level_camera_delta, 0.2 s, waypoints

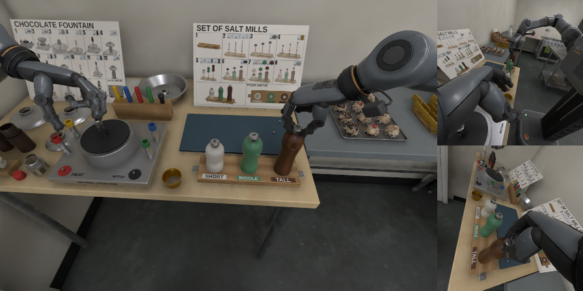R 190 345 358, -1 100 0, -81 -1 58, 17, tips 17 29 123, 25 63 125, 6 62 124, -14 43 56. L -293 284 326, 32 70 -64, -90 0 -44, 56, tips 16 -10 124, 27 -83 125, 6 -83 124, -13 -40 67. Base. Head 0 49. Camera 1396, 0 75 66, 100 0 0

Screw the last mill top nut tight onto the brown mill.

R500499500500499500501t500499500i500501500m500501500r500500500 L500500500500500500499t500501500i500500500m500500500r500500500
